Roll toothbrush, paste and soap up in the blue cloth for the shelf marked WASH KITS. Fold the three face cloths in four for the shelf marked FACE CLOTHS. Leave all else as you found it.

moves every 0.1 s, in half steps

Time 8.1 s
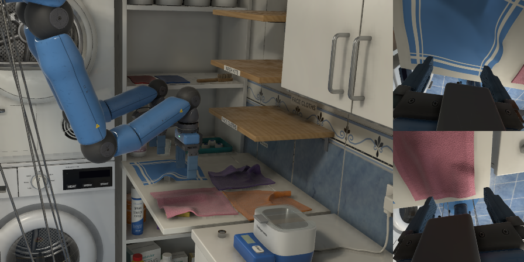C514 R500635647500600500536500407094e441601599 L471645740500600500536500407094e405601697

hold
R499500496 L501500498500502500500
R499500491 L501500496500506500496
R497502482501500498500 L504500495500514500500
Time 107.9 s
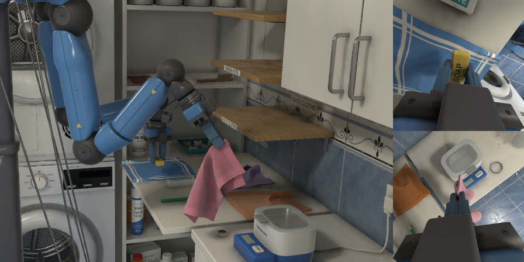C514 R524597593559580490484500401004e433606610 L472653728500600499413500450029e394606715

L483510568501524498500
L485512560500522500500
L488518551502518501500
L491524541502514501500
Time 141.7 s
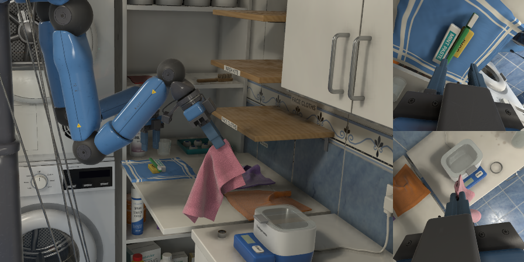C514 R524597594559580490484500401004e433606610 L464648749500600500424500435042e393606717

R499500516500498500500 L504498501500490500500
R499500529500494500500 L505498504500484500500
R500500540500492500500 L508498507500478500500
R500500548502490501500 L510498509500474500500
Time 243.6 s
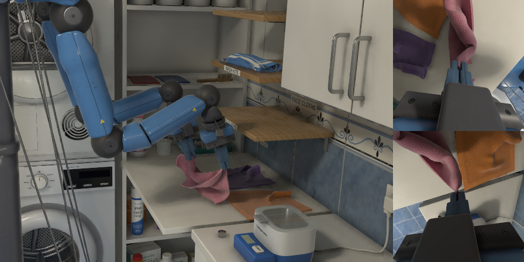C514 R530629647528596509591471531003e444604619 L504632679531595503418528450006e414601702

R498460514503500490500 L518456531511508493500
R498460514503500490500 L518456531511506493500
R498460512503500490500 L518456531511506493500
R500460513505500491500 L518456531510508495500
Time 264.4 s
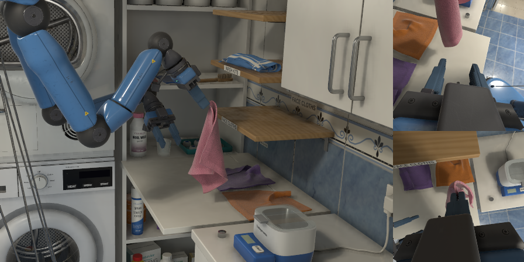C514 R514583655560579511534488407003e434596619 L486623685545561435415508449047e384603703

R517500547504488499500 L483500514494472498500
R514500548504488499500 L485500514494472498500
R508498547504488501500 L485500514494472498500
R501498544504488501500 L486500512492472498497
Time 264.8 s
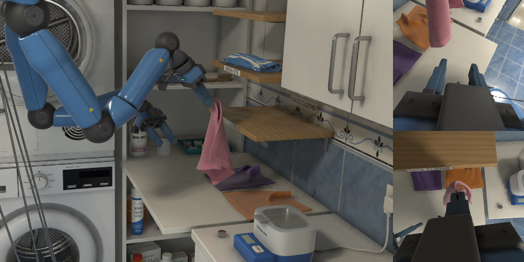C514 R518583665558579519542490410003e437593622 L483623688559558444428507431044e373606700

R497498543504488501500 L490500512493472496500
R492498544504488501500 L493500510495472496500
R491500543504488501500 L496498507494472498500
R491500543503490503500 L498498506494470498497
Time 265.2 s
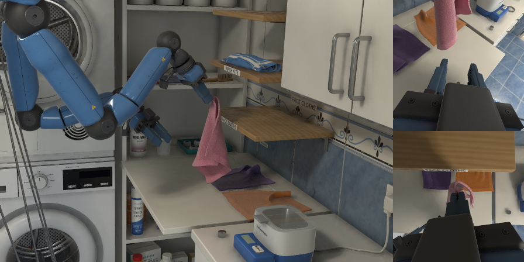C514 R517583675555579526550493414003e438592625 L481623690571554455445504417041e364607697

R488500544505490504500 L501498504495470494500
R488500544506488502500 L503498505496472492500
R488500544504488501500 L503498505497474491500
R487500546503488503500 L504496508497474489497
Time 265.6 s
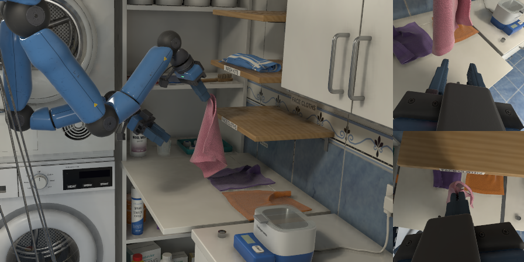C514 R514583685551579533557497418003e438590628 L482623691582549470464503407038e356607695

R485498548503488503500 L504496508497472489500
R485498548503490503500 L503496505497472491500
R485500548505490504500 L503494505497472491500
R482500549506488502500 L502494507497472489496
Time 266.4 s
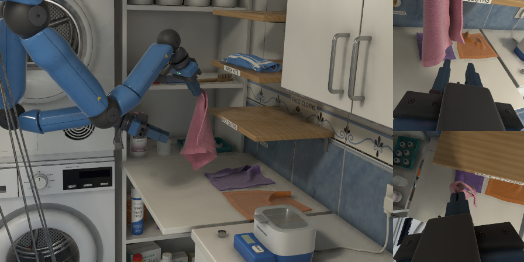C514 R507583707542579544570504428003e439586636 L483620694594535505505501400031e349606697

R487498534504492501500 L503494505498482493500
R490498520 L503496503499488496500
R495500509
R499500502500498500500 L500498500
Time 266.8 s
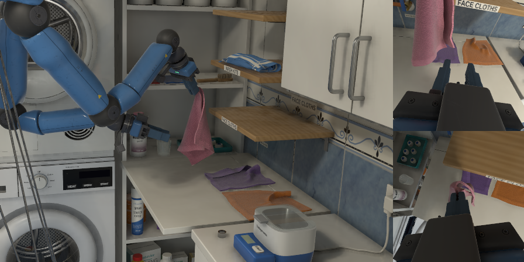C514 R505583712540579547572505431003e438585638 L484619695594531514515500401031e350606697

hold
hold
hold
hold
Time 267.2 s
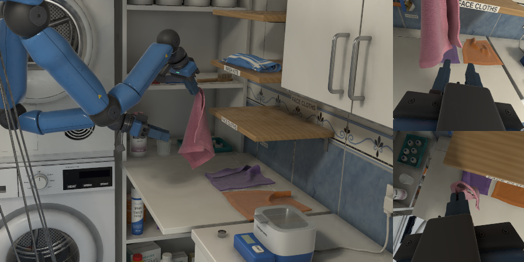C514 R505583712539579547573505431003e438585638 L484619695594531514515500401031e350606697

hold
hold
hold
hold
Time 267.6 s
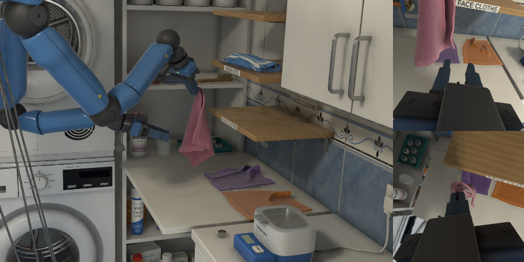C514 R505583712539579547573505431003e438585638 L484619695594531514515500401031e350606697

hold
hold
hold
hold
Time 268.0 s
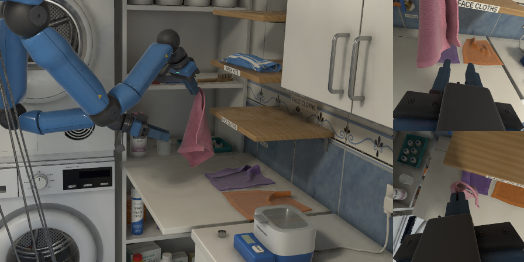C514 R505583712539579547573505431003e438585638 L484619695594531514515500401031e350606697

hold
hold
L506502500499498497500
L512504502499496497500
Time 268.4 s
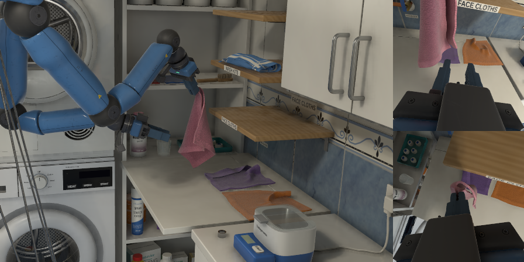C514 R505583712539579547573505431003e438585638 L484619695594531514515500401031e350606697

L519506500501492498500
L527508502501490498500
L532508504501490496500
L534508505501488496500
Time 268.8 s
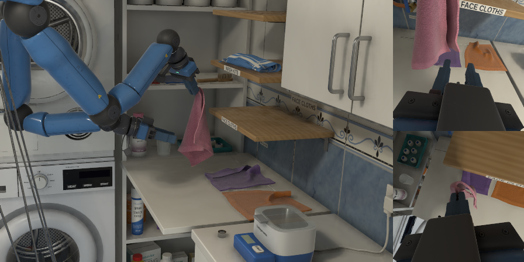C514 R505583712539579547573505431003e438585638 L489621695594529520521500402031e356607697

L534508505501488496500
L533508508501488496503
L532508510501488496500
L532506510501488496500
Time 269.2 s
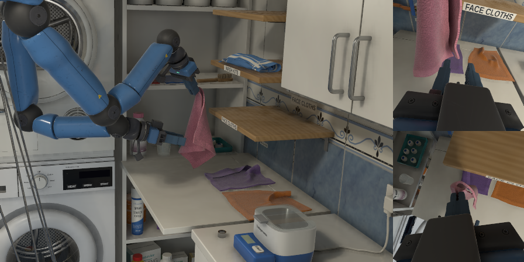C514 R505583712539579547573505431003e438585638 L498623697592526530531500405031e365607695

L532506512501492498500
L532506512501496498500
L531504514
L531504514
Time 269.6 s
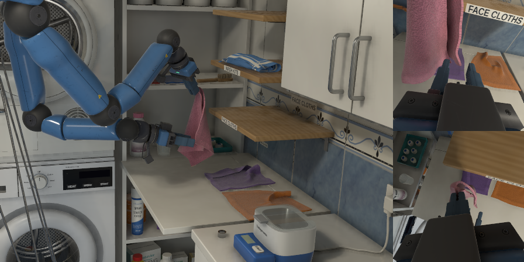C514 R505583712539579547573505431003e438585638 L505624699591524534535500406034e373606694

L529504513
L526504510
L520502509
L513500506
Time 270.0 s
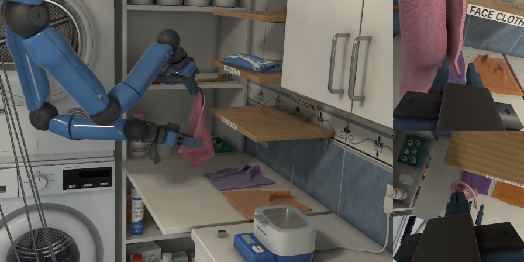C514 R505583712539579547573505431003e438585638 L511625702591524534535500406034e378605693

L505500504
L502500501
hold
hold
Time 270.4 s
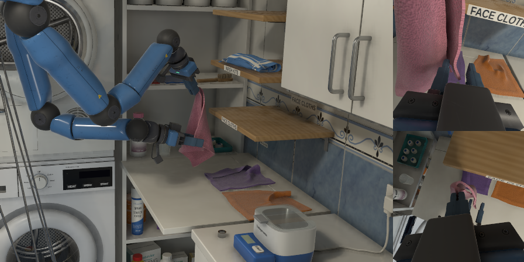C514 R505583712539579547573505431003e438585638 L512625702591524534535500406034e379605693

hold
hold
hold
hold
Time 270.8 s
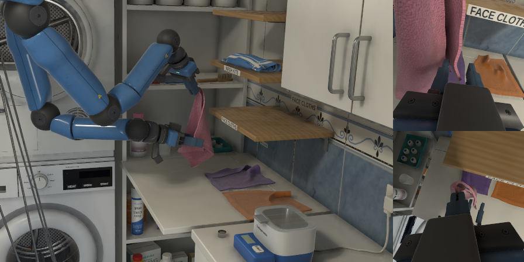C514 R505583712539579547573505431003e438585638 L512625702591524534535500406034e379605693

hold
hold
hold
hold
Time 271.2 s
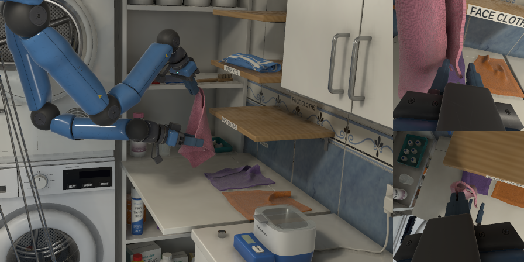C514 R505583712539579547573505431003e438585638 L512625702591524534535500406034e379605693

hold
hold
hold
hold
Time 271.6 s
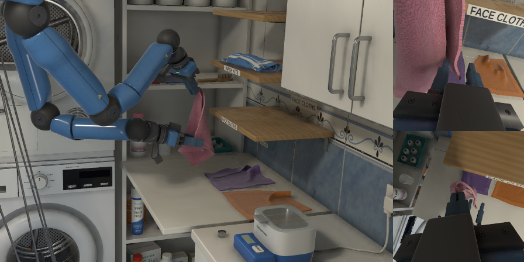C514 R505583712539579547573505431003e438585638 L512625702591524534535500406034e379605693

hold
hold
hold
hold
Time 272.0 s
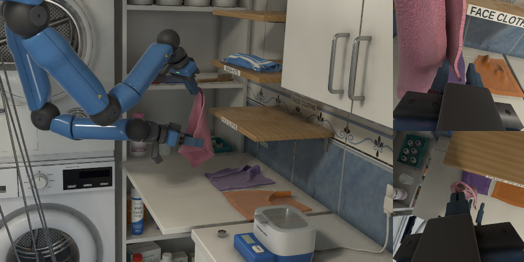C514 R505583712539579547573505431003e438585638 L512625702591524534535500406034e379605693

hold
hold
hold
hold
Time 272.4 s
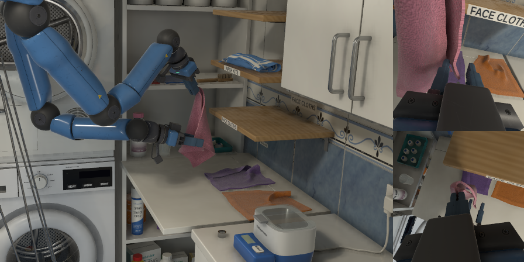C514 R505583712539579547573505431003e438585638 L512625702591524534535500406034e379605693

hold
hold
hold
hold
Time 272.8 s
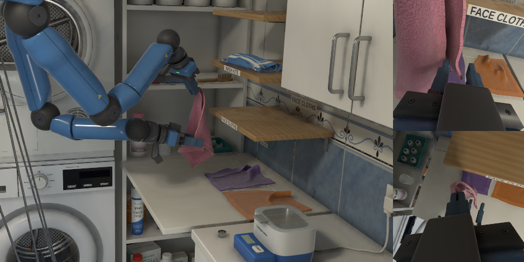C514 R505583712539579547573505431003e438585638 L512625702591524534535500406034e379605693

hold
hold
hold
hold
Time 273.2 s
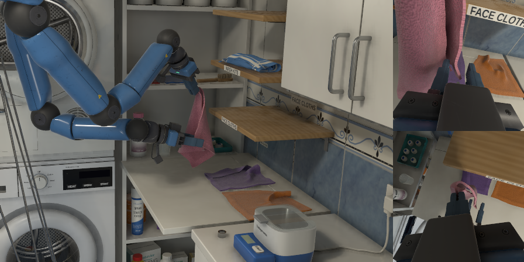C514 R505583712539579547573505431003e438585638 L512625702591524534535500406034e379605693

hold
hold
hold
hold
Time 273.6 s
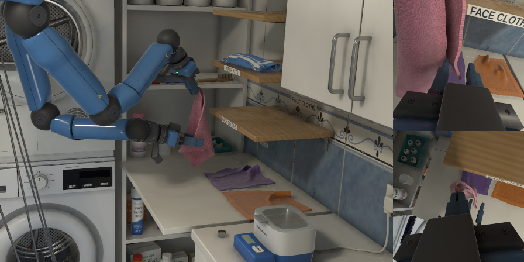C514 R505583712539579547573505431003e438585638 L512625702591524534535500406034e379605693

hold
hold
hold
hold
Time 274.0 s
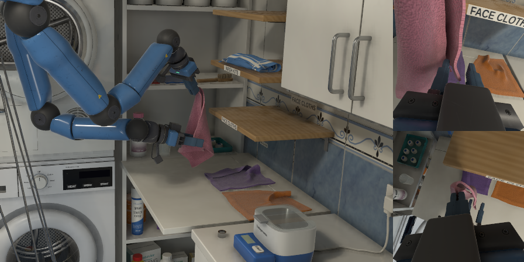C514 R505583712539579547573505431003e438585638 L512625702591524534535500406034e379605693

hold
L500500500500498500465
hold
hold
hold
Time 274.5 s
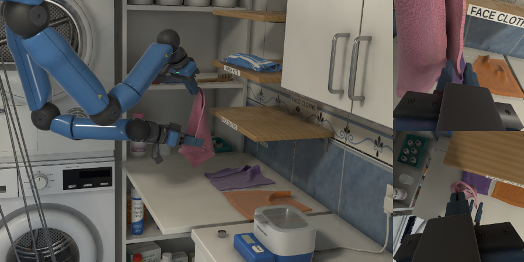C514 R505583712539579547573505431003e438585638 L512625702591524535536500407023e379605693

hold
hold
hold
hold
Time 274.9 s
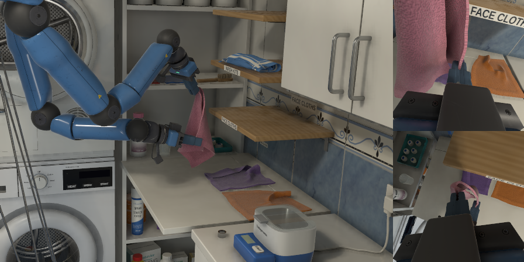C514 R505583712539579547573505431003e438585638 L512625702591524535536500407002e379605693

hold
hold
hold
hold
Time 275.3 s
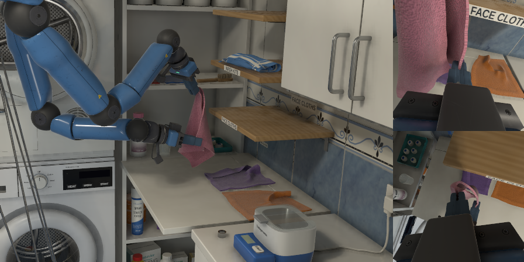C514 R505583712539579547573505431003e438585638 L512625702591524534536500407002e379605693

hold
hold
hold
hold
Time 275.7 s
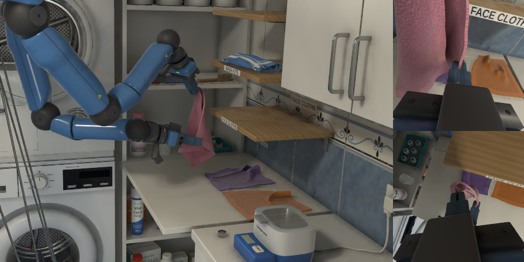C514 R505583712539579547573505431003e438585638 L512625702591524534536500407002e379605693

hold
hold
hold
hold
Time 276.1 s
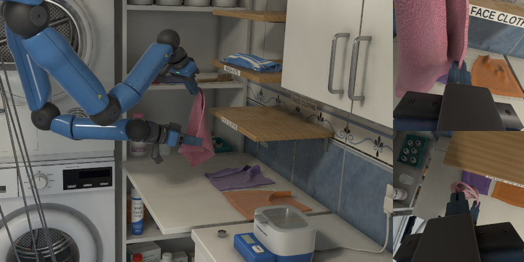C514 R505583712539579547573505431003e438585638 L512625702591524534536500407002e379605693

hold
hold
hold
L494498498497502501500
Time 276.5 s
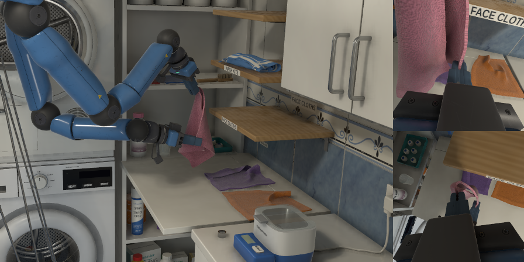C514 R505583712539579547573505431003e438585638 L512625702591524534536500407002e379605693

R503500499500498500500 L488496498497504503500
R506500500499496497500 L482496496496504505500
R509500499497496495500 L477494495494504506500
R509502497497494495500 L471494491493506508500
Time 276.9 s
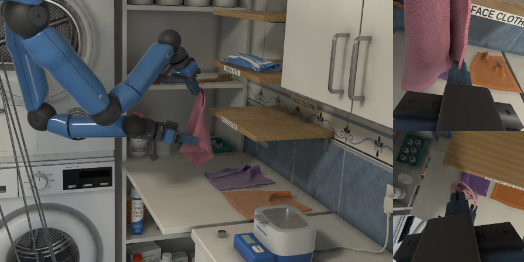C514 R507584712540579547574503433003e439585638 L508624702591529531533498406002e375605694

R509502497497494497500 L469492490493506508500
R510502495497494497500 L469492492491506508500
R510502495497494495500 L469490492491506508500
R511504493497494495500 L469490492493506510500
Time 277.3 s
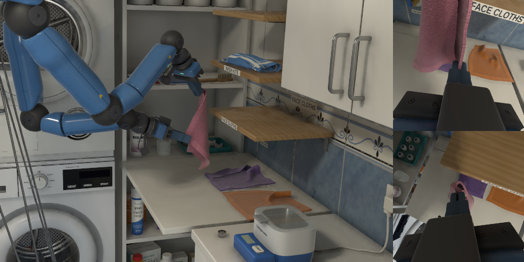C514 R509584711540579547577499437003e440585637 L501622700590536525529495404002e369606695

R511504493495494494500 L471490493493506510500
R511504491495494494500 L471490491493508510500
R512506489495494494500 L471488491494508511500
R512508487495494496500 L473486492496508511500
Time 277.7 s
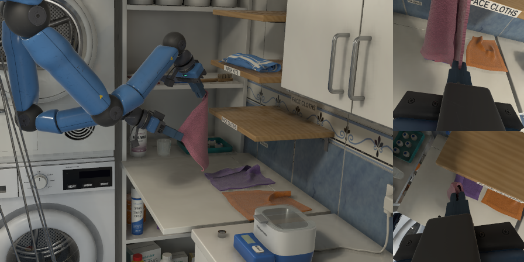C514 R511585709541579547580495440003e440585636 L495620698588544519525492403002e364607696

R513508485493494496500 L473484492496510513500
R514508483492492493500 L473482492495512515500
R512510481492492493500 L476482490497512516500
R513512479492494493500 L476482490499512516500
